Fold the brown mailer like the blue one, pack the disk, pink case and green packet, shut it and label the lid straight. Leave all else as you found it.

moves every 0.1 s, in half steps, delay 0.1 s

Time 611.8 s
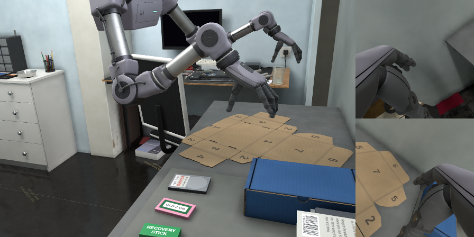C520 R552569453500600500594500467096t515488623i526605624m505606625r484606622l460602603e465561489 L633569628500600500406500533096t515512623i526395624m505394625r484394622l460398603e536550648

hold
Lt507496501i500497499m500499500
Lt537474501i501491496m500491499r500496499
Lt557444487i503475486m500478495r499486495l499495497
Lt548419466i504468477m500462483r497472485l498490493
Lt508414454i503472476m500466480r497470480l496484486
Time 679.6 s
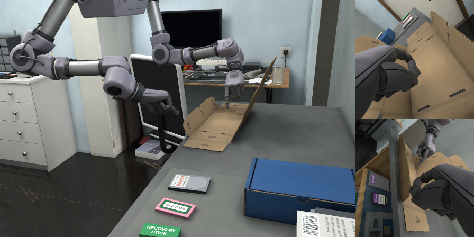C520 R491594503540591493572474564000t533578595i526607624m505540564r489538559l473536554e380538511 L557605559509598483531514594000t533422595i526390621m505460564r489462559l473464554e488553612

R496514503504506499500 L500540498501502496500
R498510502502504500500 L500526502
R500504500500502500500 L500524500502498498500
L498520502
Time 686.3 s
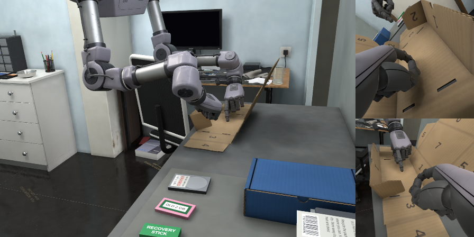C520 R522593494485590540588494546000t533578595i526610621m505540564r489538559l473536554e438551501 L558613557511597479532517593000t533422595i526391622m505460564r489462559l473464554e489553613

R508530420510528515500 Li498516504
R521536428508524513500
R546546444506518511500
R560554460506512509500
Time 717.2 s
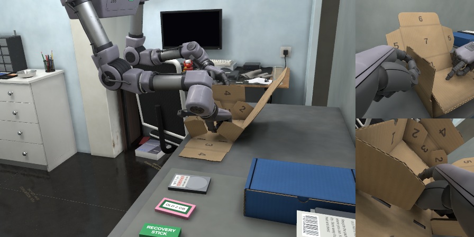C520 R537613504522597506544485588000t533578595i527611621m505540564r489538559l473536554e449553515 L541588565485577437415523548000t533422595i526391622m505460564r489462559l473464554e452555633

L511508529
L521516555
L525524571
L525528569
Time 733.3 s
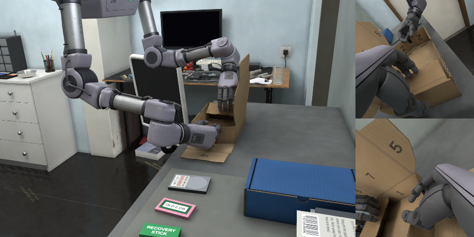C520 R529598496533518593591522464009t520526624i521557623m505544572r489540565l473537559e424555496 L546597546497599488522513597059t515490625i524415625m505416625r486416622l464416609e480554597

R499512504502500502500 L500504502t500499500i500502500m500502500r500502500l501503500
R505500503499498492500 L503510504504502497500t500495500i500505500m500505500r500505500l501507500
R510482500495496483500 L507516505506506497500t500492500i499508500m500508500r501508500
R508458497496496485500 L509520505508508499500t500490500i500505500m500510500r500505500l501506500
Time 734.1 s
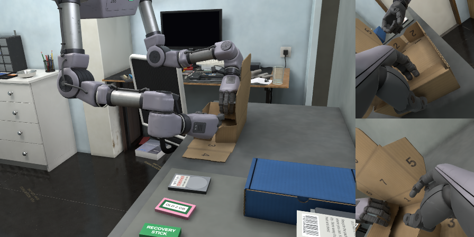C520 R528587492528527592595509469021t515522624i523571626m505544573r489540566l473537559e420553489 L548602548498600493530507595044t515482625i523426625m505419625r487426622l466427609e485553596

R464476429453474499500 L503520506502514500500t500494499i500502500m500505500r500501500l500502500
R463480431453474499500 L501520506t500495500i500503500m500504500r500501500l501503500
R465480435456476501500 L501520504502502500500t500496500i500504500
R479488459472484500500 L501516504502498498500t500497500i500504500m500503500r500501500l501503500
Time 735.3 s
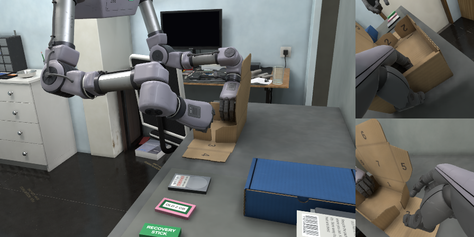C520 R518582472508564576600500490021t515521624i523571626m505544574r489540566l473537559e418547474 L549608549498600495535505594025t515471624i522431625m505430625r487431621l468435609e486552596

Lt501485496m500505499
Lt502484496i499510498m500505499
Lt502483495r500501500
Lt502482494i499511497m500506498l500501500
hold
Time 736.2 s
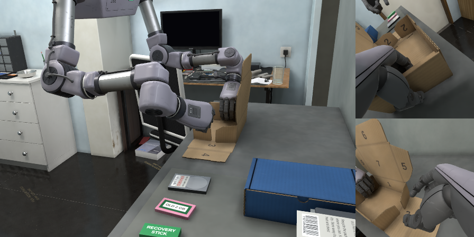C520 R518582472508564576600500490021t515521624i523571626m505544574r489540566l473537559e418547474 L549608549498600495535505594022t515470623i522433625m505432625r487432621l468436609e486552596

Lt503476491i499514496r500503499
hold
L500506500t503475490i499515496m500508498
Lt503474490i499516496
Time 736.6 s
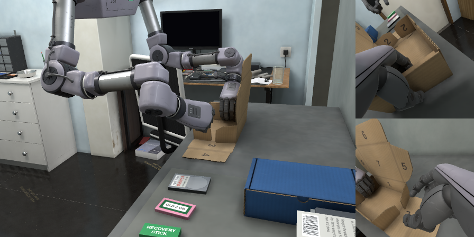C520 R518582472508564576600500490021t515521624i523571626m505544574r489540566l473537559e418547474 L549608549498600495535505593021t515469623i522433625m505432625r487433621l468436609e486552597

Lt503473489l499501500
hold
hold
hold
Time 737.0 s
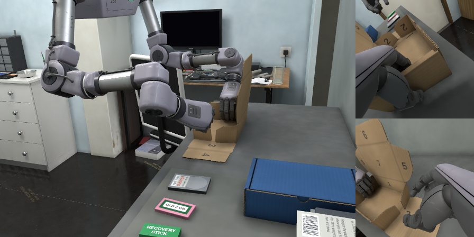C520 R518582472508564576600500490021t515521624i523571626m505544574r489540566l473537559e418547474 L550609549498600495535505594017t515467623i522435625m505435625r488434621l469437609e487552597

hold
hold
hold
hold
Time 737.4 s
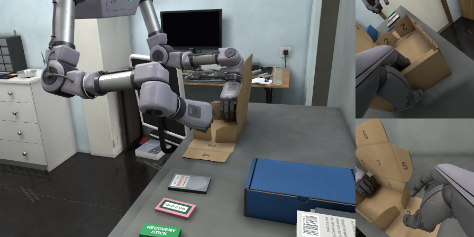C520 R518582472508564576600500490021t515521624i523571626m505544574r489540566l473537559e418547474 L550609549498600495535505594016t515467623i522436625m505435624r488435621l469437609e487552597

hold
hold
Lt504476490r500502500l500501500
L498502498
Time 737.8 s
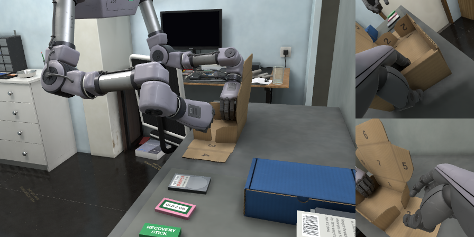C520 R518582472508564576600500490021t515521624i523571626m505544574r489540566l473537559e418547474 L550609549498600495535505594016t515466623i522436625m505435624r488435621l469437609e487552597

hold
Lt504474489i499516495m500508497r500502500l500501500
L498500498
hold
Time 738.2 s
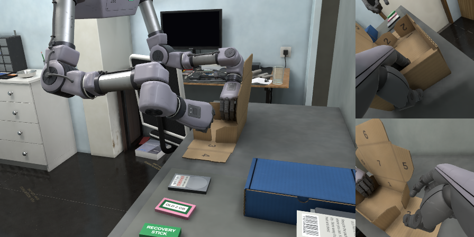C520 R518582472508564576600500490021t515521624i523571626m505544574r489540566l473537559e418547474 L550609549498600495535505594012t515465622i522438624m505437624r488436621l469438609e486552597

L500498498t504476490i499515495m500507498r500502500l500501500
hold
Lt503481492i499515495m500507498r500502500l500501500
hold
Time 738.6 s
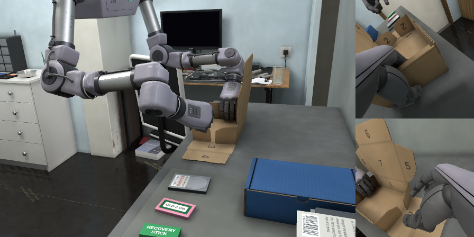C520 R518582472508564576600500490021t515521624i523571626m505544574r489540566l473537559e418547474 L549608549498600495535505594004t515459622i522441625m505440624r488439621l469439609e486552597

hold
Lt504479491i499515494m500507498r500502499l500501500
hold
L500500498
Lt504478490i499516494m500508497l500502500
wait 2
Lt502488495i499508497m500504498r500501500
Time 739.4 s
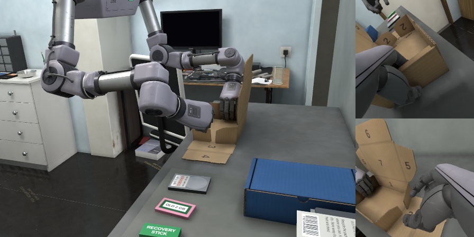C520 R518582472508564576600500490021t515521624i523571626m505544574r489540566l473537559e418547474 L549608549498600495535505594004t515460622i521441625m505441624r488439620l469440609e486552596

L500502500t500499500i500499500m500499500r500499500l500499500
L500502498t500501500
Li500499500m500499500r500499500l500498500
L500494498500504500500m500499500r500499500
L500486500500508500500t500500499i500499500r500498500l500498500
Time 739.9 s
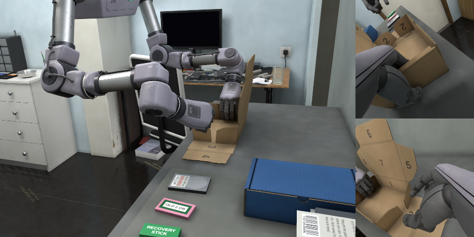C520 R518582472508564576600500490021t515521624i523571626m505544574r489540566l473537559e418547474 L549609549498600495535505593008t515462623i522439625m505439625r488438620l469438609e487552596

L500482500500510500500t500503500i500497500m500497500r500496500l499496500
L500482500500508500500i500497499r500498500
L500488500500506500500t500503500
Lt500505501i500499500r500500501l500499500
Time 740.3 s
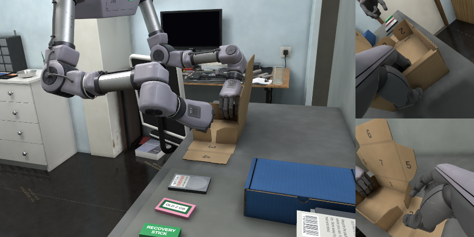C520 R518582472508564576600500490021t515521624i523571626m505544574r489540566l473537559e418547474 L549605549498600495541505591014t515464622i522436625m505436625r488435621l468434609e488552595

Lt500505501
Lt500503502i500499501m500501501l500502500
Lt500499501i500502500m500504500r500503500l501505500
Lt500497501i500504500m500505500r500505500l501505500
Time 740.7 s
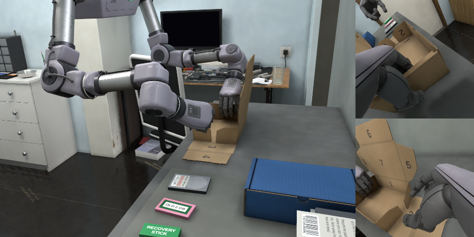C520 R518582472508564576600500490021t515521624i523571626m505544574r489540566l473537559e418547474 L549605549498600495542505591019t515469624i522435625m505436625r488435621l468435609e488552595

Lt500496500i500504500m500505500l501505500
Lt500496500i500504500m500505500r500505500l501506500
Lt500495500i500504500m500505500r500505500l501506500
Lt500496500i500504500m500505500r500505500l501506500
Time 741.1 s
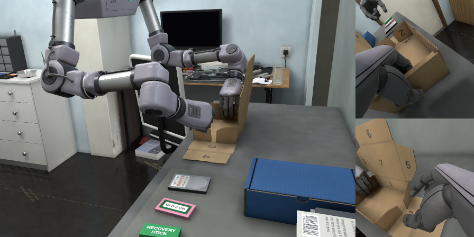C520 R518582472508564576600500490021t515521624i523571626m505544574r489540566l473537559e418547474 L549605549498600495542505591009t515465624i522440625m505442626r488442622l470442610e488552595

Lt500501500i500504500m500500499r500505500l501504500
Lt500498499i500501500m500502499r500505500
Lt502485495i500505498m500505498r500502499
Lt503473489i499510495m500508497r500503499
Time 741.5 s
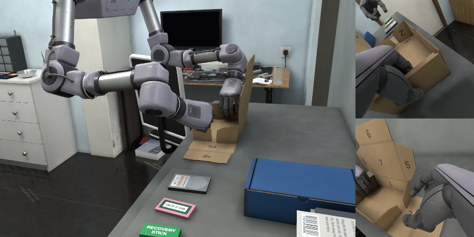C520 R518582472508564576600500490021t515521624i523571626m505544574r489540566l473537559e418547474 L549605549498600495542505591007t515465625i521443625m505444625r489446622l471447610e488552595

Lt504466484i499515494m500509496r500504498
Li499515494l500502499
Lt504469485m500510495r500505498
Li499516493
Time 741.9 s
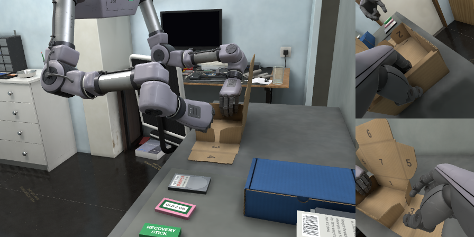C520 R518582472508564576600500490021t515521624i523571626m505544574r489540566l473537559e418547474 L549605549498600495542505591004t515462624i521442625m505444625r489446622l471448609e488552595

hold
hold
hold
hold
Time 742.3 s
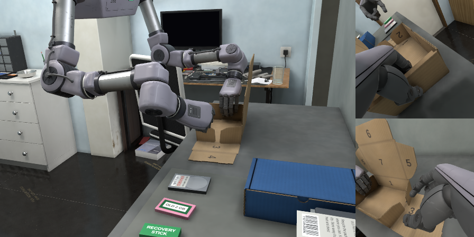C520 R518582472508564576600500490021t515521624i523571626m505544574r489540566l473537559e418547474 L549605549498600495542505591003t515462624i521443625m505444625r489446622l471448609e488552595

hold
L500506500500496500500
L500510500500494500500
L500516500500492500500
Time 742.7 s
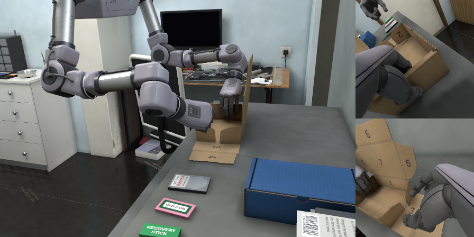C520 R518582472508564576600500490021t515521624i523571626m505544574r489540566l473537559e418547474 L549605549498600495540505591003t515462624i521443625m505444625r489446622l471448609e487552595

L500520500500492500500
hold
hold
R493502491488496500500 L500516502t503476490i499511496m500507497r500504499l500501500
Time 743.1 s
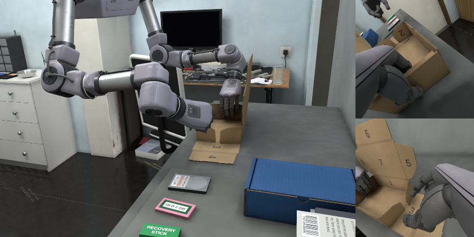C520 R518583472507565576600500490021t515521624i523571626m505544574r489540566l473537559e418547475 L549605549499600495538505592003t515462624i521443625m505445625r489446622l471447609e486552596

R485506482474494500500 L500514502500500502500t501491497i500504499m500502499r500501500
R483506480467492499500 L500512502500502502500t500501500i500499500m500500499r500499500l500500499
R483508480467492499500 L500510500m500499500l500499500
R483508480467492499500 L500506500502504500500t500501500
